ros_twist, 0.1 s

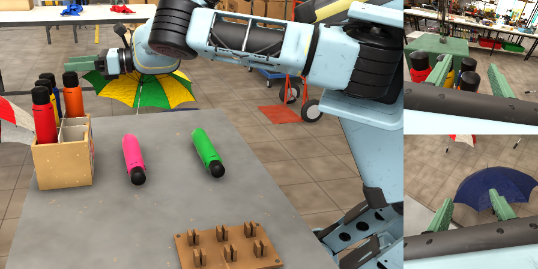R 665 -395 322, 73 -23 -64, -29 -96 2, 65. L 749 154 278, 87 49 -5, 49 -87 -5, 64. Base. Camera 81 968 548, 33 -85 -42, -93 -36 1

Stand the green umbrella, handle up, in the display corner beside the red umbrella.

right_twist: {linear: {x: 0.000, y: 0.000, z: 0.000}, angular: {x: 0.00, y: 0.00, z: 0.00}}
right_gripper: {position: 0.065}
left_twist: {linear: {x: -0.135, y: -0.030, z: -0.007}, angular: {x: 0.11, y: 0.50, z: -0.50}}
left_gripper: {position: 0.067}
cmd_vel: {linear: {x: 0.000, y: 0.000}, angular: {z: 0.00}}
